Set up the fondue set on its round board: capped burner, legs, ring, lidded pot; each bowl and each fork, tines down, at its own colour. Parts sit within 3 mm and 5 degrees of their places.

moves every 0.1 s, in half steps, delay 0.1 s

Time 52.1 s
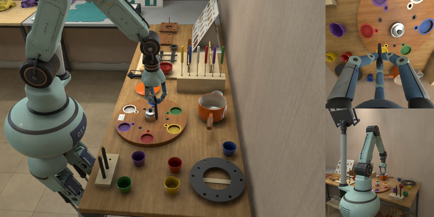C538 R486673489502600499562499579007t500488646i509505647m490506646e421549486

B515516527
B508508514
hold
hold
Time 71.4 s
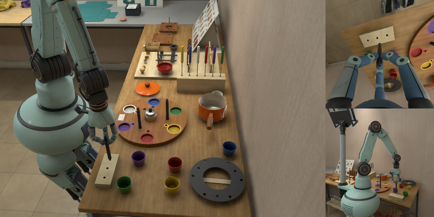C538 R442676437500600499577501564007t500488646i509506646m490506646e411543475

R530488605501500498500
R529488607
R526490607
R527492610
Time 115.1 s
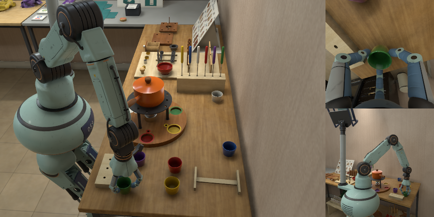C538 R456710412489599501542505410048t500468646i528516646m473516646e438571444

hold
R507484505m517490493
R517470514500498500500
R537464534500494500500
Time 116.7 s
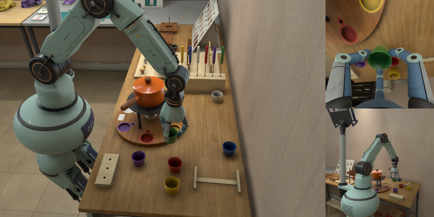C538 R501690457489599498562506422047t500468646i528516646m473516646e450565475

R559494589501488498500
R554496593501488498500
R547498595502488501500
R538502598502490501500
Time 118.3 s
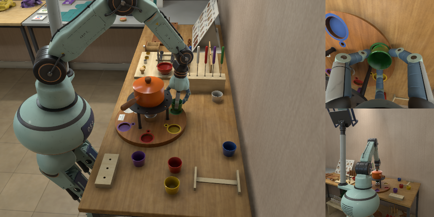C538 R508703521489599497581507442047t500468646i528516646m473516646e459575508

hold
R495506494501498498500
R491514491
R493516493
R497516498
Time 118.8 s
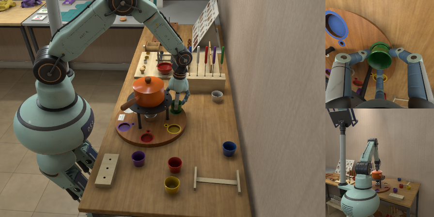C538 R507704520490599497582507443047t500468646i528516646m473516646e459575507

R500516500
R500516500m516489493
hold
R500502500500500497500
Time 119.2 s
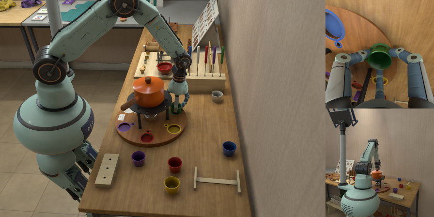C538 R507708519490599497582507443047t500468646i528516646m473516646e461577507

hold
R500500500500500500500
Rt500511497i486492495m513492496
Rt500504499i495497499m504497499
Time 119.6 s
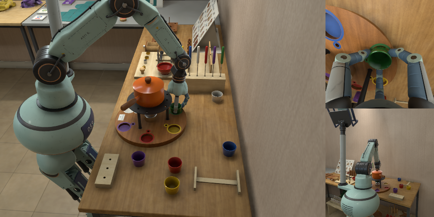C538 R507708519491600497582506443047t500468646i527516646m473515645e461577508

Rt500499500i501501500m499500500
Rt500497500i503502500m497501500
R500502500t500495500i504502500m496502500
Rt500494500i506503500m494504500
Ri504503500m496503500
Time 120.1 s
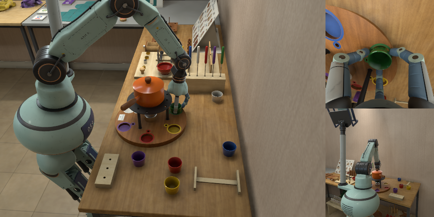C538 R507708519491600497582506443056t500463646i531518646m469517646e461577507

hold
Rt500497501i503502501m497502501
R502496501
R502490501
R505478503t500499500m499501500
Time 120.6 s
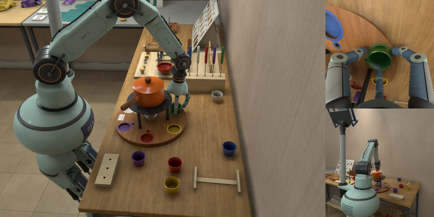C538 R507708519491600497582506443067t500458647i536521647m464520647e461577508

R509468504
R522460503
R533460499500498500500
R548474478500496497500
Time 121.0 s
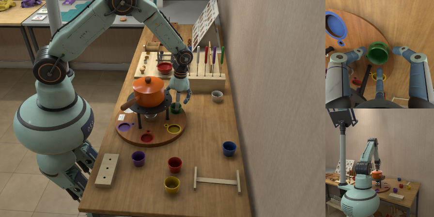C538 R509701520491600497582506443069t500457647i536521647m463521647e459574507

R560488454501494496500
R568496433502492494500
R566498422500490493500
R557498413499490492500
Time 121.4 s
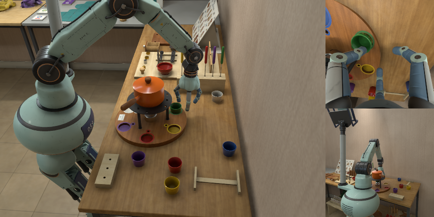C538 R524697509494600497585503447069t500457647i536521647m463521647e463578500

R551498408499490492500
R548498409500492493500
R549496407500492493500
R553494408499490492500
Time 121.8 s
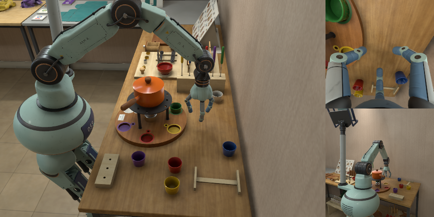C538 R534697492499600497588500453069t500457647i536521647m463521647e465582493

R554496411497490493500t500497500i504502500m497502500
R557496413497490493500
R560496415499492492500t500497500
R558498419499492492500
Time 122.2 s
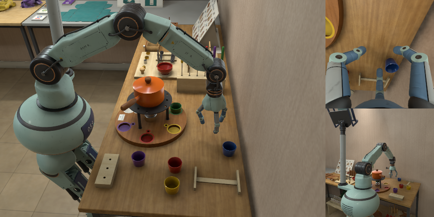C538 R547696470505600497592494460074t500455647i539523647m461522647e470592481

R553500425497492493500
R541502443499494494500
R528506464501496496500
R516504482500498497500
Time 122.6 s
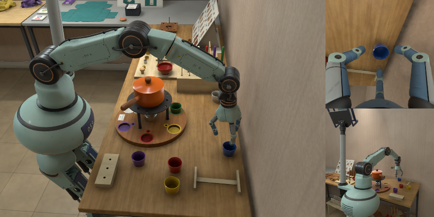C538 R557696457508600497593491465076t500454647i540523647m460523647e473601475

hold
hold
hold
R498516499
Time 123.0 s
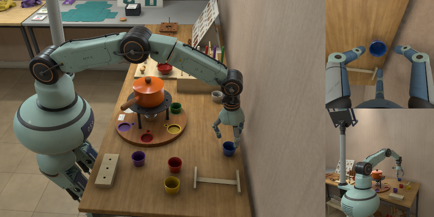C538 R559697454510599497593490465076t500454647i540523647m460523647e474604474

R498532499498498499500
R498548499
R498552499
R498546499
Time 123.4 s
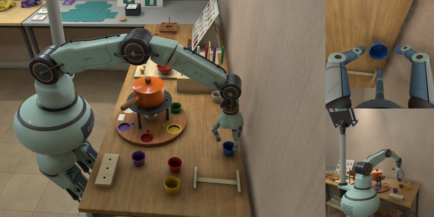C538 R559703454510599496594489466076t500454647i540523647m460523647e474607474

R501532498
R500516500
hold
hold
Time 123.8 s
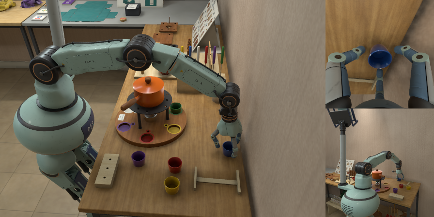C538 R559710454510599496594489466076t500454647i540523647m460523647e476611474

Rt500506500i495497500m505497500
Rt500512500i489494500m511494500
Rt500512500
Rt500512500i489494500m511494500
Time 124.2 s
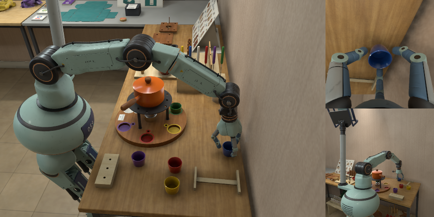C538 R559710454510599496594489466061t500462647i534519647m467519647e476611474

Rt500504499i495497499m504497499
R500502500t500509497i489493496m511494496
Rt500514495i482489492m518490493
Rt500517494i479488491m520489491
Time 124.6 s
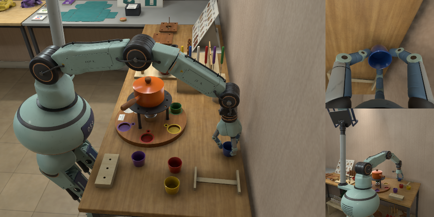C538 R559710454510599496594489466048t500468646i528516647m472516646e476611474

hold
hold
R495488507500504500500
R487476518500508500500
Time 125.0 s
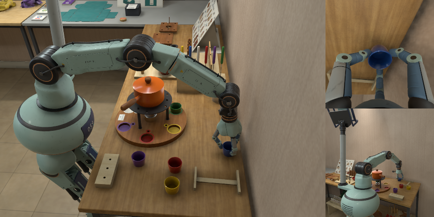C538 R558710454510599496593489465047t500469646i528516646m473515646e475610474

R473474542500514500500
R457482563502520501500
R450482577502526501500
R447482585500528503500
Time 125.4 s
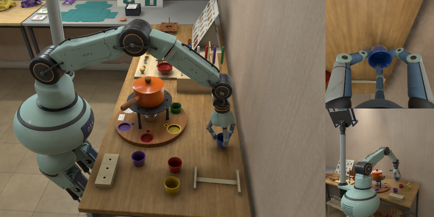C538 R552705464510599495589489455047t500469646i528516646m473515646e473600478

R449480589500528503500
R452480588502528501500
R453480589503528502500
R452478591503528502500
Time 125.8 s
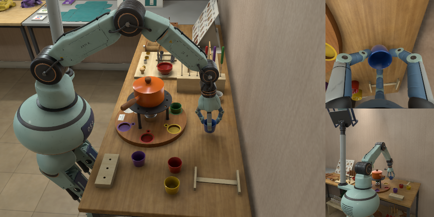C538 R541701483508599494577490437047t500469646i528516646m473515646e468586488

R454478592502530501500
R455478591500528503500
R455478591500528503500
R453478589502528501500
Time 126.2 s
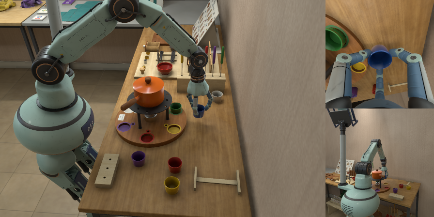C538 R530696503506600493562491422047t500469646i528516646m473515646e462578498

R452480588502528501500
R450480590502530501500i481487491m519489492
R447480588500530500500
R444484585500528500500
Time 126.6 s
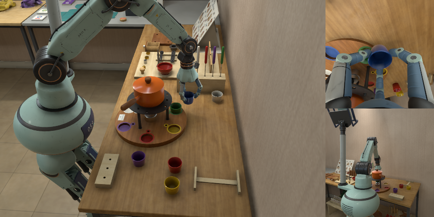C538 R518691525504600492541491409046t500469646i528516646m473515646e455570510

R439486582502528501500
R433492577500528503500
R425500567499528502500
R418508552500528500500
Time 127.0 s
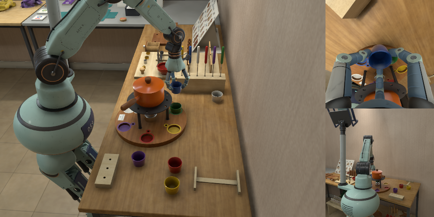C538 R503690541502600491521491403046t500469646i528516646m473515646e448566518

R415518533500528500500
R416530511500526500500
R425540491500526500500
R441544475500524500500
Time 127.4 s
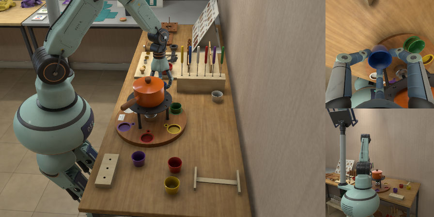C538 R487695545502600490504490401046t500469646i528516646m473515646e444563521

R462538470500518503500
R481528474499512502500
R493516485500506500500
hold
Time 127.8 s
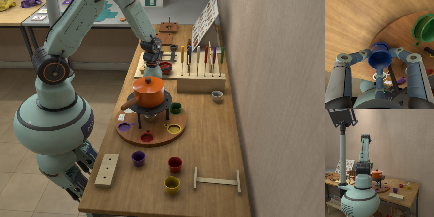C538 R480702540500599490491490401046t500469646i528516646m473515646e445564521

hold
hold
R499506494499500502500
R500514490499500504500
R500518493i480489492m518488492
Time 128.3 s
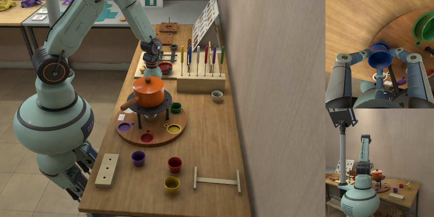C538 R480703539499600490491490401046t500469646i528516646m473515646e445565521

R501516498
R500514500
R500514500
R500510500
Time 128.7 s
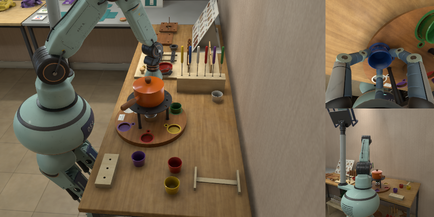C538 R480706538498599490492490401046t500469646i527516646m473515646e448567522

hold
hold
Rt500508498i490493497m510494497
Rt500501500i499500500m501500500
Rt500498500i502501500m498501500
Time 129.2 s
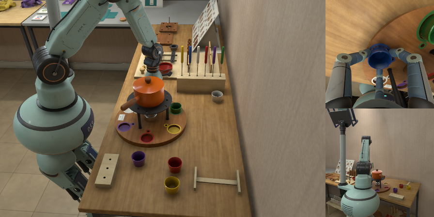C538 R480707538498599490491490401048t500468646i528517646m472516646e448568522

Rt500496500i503502500m497502500
Rt500494500i505502500m495503500
Rt500495500i505502500
Ri503501500
hold
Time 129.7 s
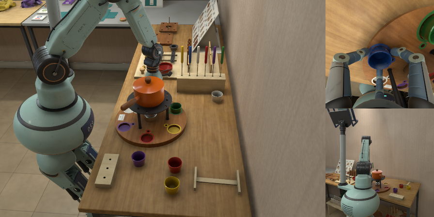C538 R480708538498599490491490401059t500463647i532519646m467518646e448568522

R500498500t500496500i503502500m496503500
R500494500
R500484503
R500472510i502501500
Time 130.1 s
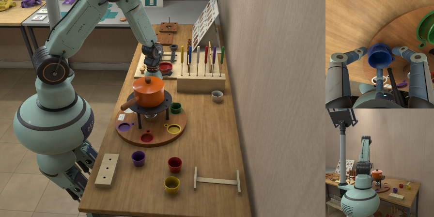C538 R480707538498599490491490401067t500459646i536521646m464521646e448568522

R502460518t500499500
R505452528
R519446528502498501500
R539442521502496501500
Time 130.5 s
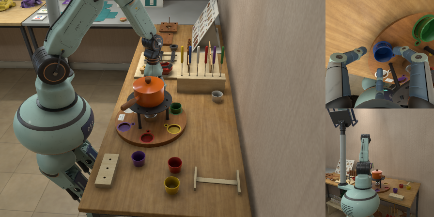C538 R481698543498599490492490401069t500458646i537521646m463521646e444563521

R560440506503496502500
R575442487503496502500
R582448468503496502500
R582456451502496501500
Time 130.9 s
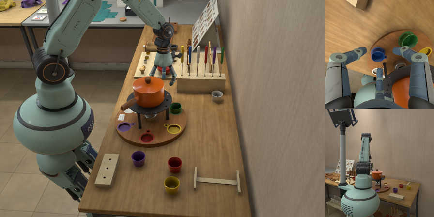C538 R497683542497600493495492400069t500457646i537521646m463521646e444561516

R578464435502494501500
R569474424502494501500
R557484413502496501500
R545494402502496501500
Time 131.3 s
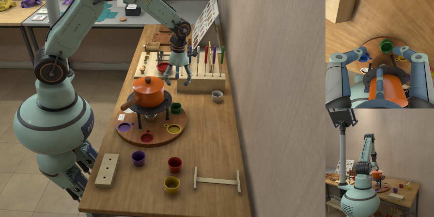C538 R511678528496600494499494400069t500457646i537521646m463521646e447563510

R534504397502496501500
R524510394502496501500
R514514394503496500500
R508516395503494500500
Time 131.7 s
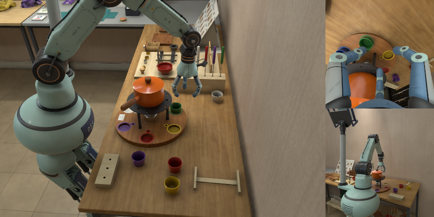C538 R517679506494600496502496400069t500457646i537521646m463521646e451565500

R504518395502494501500
R498520393502496501500
R492522394502496501500
R490522394502496501500
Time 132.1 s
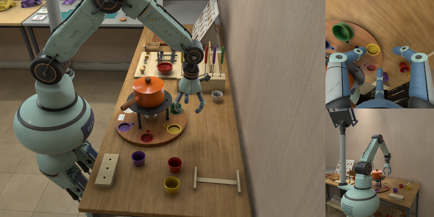C538 R518683483494600498506499400069t500457646i537521646m463521646e453566490

R487522395502496501500
R483522397502496501500
R481520396502494501500
R478518396502494501500
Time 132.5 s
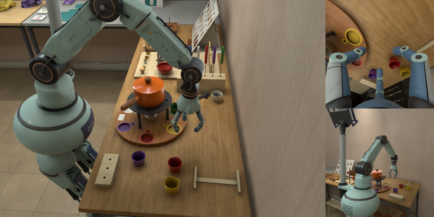C538 R514688460493600500509501400069t500457646i537521646m463521646e454569478

R476520397502496501500t500496500i503502500m497502500
R473518397502496501500
R470516397502496501500
R467516398502496501500t500499500
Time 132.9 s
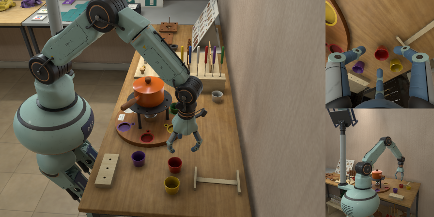C538 R509692437492600502513503401075t500454646i539523646m461523646e454573466

R468516401502496501500
R467516405500496503500
R473514421499496502500
R480512442500496500500
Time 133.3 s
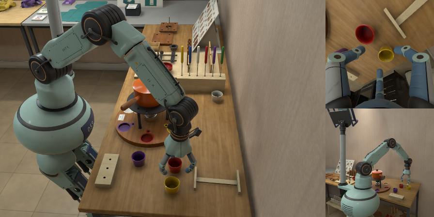C538 R502695416490599504515505401076t500454646i540523646m460523646e453578454

R487510466
hold
hold
hold
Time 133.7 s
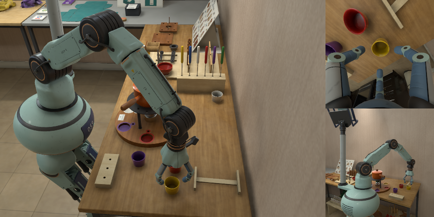C538 R500697410490599504517505402076t500454646i540523646m460523646e452581450

hold
R500516500
R499532502
R499546502
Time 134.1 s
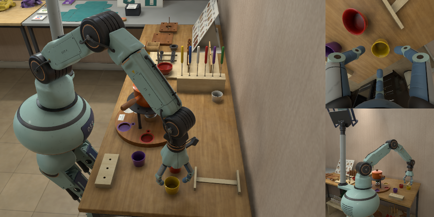C538 R500699410490599504517505402076t500454646i540523646m460523646e452581450

R497550500499500502500
R497546500
R500532500
R500516500
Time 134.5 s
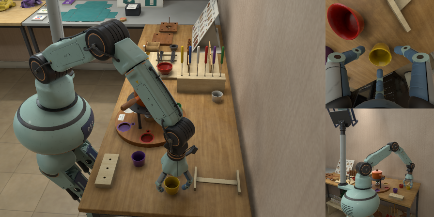C538 R499709411489599503517505402076t500454646i540523646m460523646e455587448

hold
hold
Rt500506500i495497500m505497500
Rt500512500i490494500m510494500
Rt500512500i490494500m510494500
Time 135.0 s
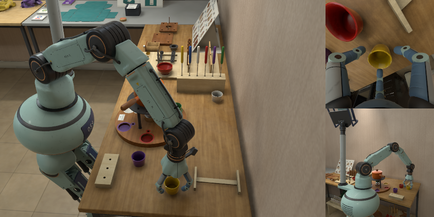C538 R499710411490599503517505402071t500457647i537522646m462522646e455588447

Rt500512500i490494500m510494500
Rt500502500i497498500m503498500
Rt500507498i491495497m509495497
Rt500512495i484490493m515491494
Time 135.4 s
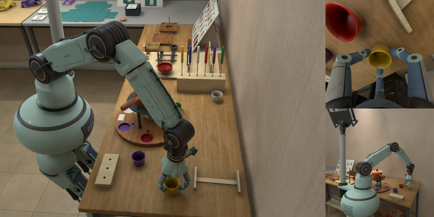C538 R499710410490599503517505402051t500467647i529517647m471516647e455588447

Rt500516494i480488491m519489492
Ri481488492
hold
Rm517490493
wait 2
R502482501
R503462507500502500500
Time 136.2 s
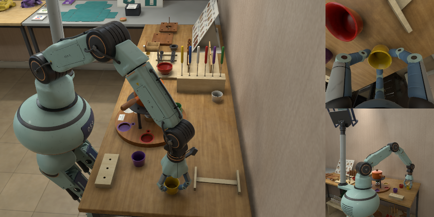C538 R499710411489599503517505402047t500469646i528516646m473515646e455588447

R510444524500506500500
R518436547500508500500
R524440569500508500500
R526450587502508501500
